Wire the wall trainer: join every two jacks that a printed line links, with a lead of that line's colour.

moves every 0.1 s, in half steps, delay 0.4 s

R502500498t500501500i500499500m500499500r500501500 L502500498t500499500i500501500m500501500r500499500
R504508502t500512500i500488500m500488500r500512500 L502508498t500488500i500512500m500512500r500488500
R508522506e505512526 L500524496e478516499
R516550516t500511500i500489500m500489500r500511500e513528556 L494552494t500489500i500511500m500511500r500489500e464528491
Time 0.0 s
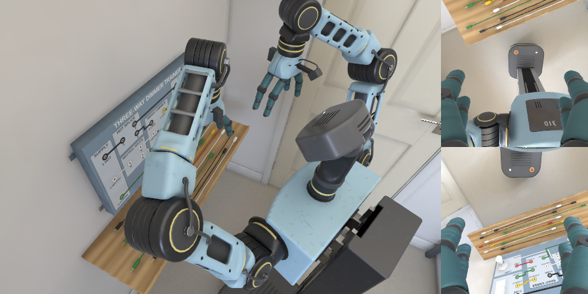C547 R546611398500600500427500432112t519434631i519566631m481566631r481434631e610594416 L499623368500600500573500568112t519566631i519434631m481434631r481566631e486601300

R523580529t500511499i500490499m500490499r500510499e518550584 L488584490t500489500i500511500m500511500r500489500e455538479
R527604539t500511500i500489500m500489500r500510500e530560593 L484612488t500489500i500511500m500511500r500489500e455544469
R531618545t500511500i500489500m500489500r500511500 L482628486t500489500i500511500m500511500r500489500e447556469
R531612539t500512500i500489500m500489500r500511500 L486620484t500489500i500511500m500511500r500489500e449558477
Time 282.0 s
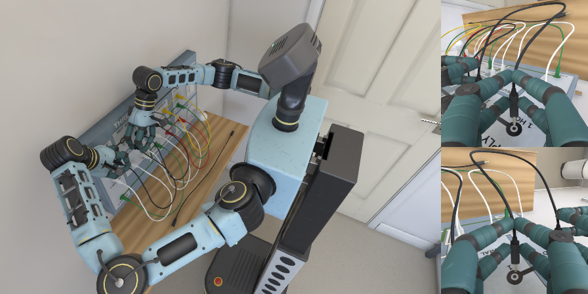C547 R443666400482590460460456420000t519492630i519506631m481513631r481488631e511639468 L433666380527581552464559428000t519502632i519492632m481488630r481511630e463648295

R498496506504504508500 L496496502504496508500
R498494508506506512500 L496492502504492510500
R500494506506506512500m500495498 L498492500506492512500
R502496504504504510500
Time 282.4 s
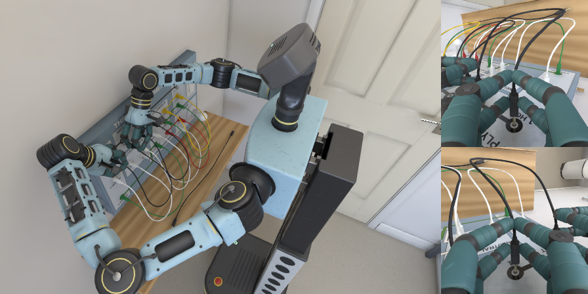C547 R441666401482590460459456420000t519492630i519506631m481513631r481488631e510638467 L431667382527581552463559428000t519502632i519492632m481488630r481511630e462649298

Rt500505498i500493497m500492497r500509497
Rt500510496i500485493m500485494r500516494
Rt500514494i500480489m500480490r500520490
hold
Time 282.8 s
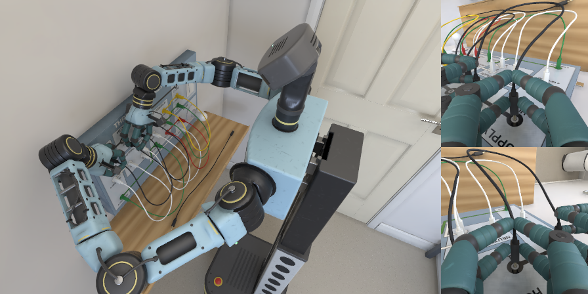C547 R440665401475590463459456420000t519492630i519506630m481513631r481488631e511637469 L430666382520581555462558428000t519502632i519492632m481488630r481511630e463649295

Ri500480489
Rt500513494i500479489m500481491
hold
L500498502
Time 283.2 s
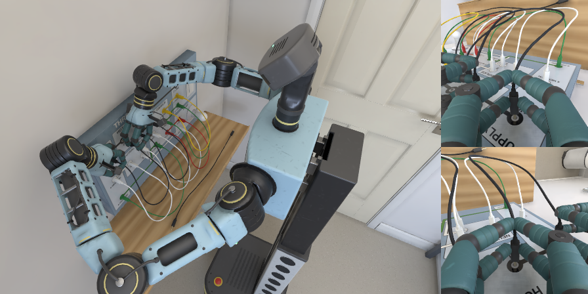C547 R440666402475589463459456420000t519494630i519505631m481512631r481489631e511637469 L430666382520581555462558428000t519502632i519492632m481488630r481511630e463649295

Rt500514494
hold
Ri500478489
hold
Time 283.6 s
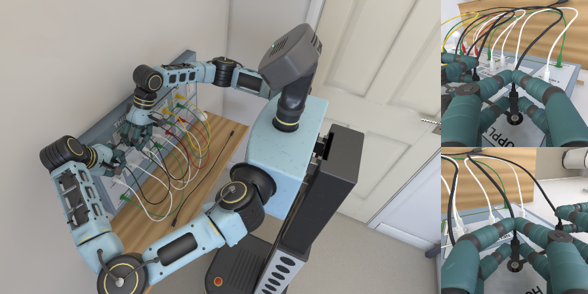C547 R440666402475589463459456420000t519495630i519505631m481512631r481489631e511637469 L430666382520581555462559428000t519502632i519492632m481488630r481511630e463649295

Ri500477488
hold
hold
hold
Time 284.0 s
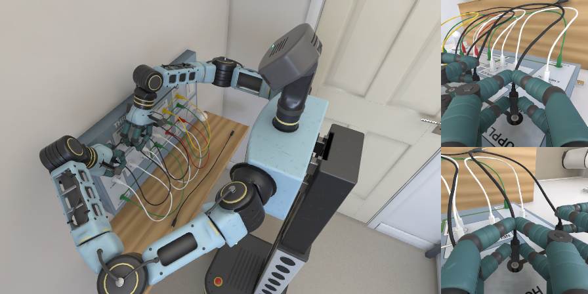C547 R440666402475589463459456420000t519495631i519505632m481512631r481489631e511637469 L430666382520581555462559428000t519502632i519492632m481488630r481511630e463649295

hold
hold
hold
hold
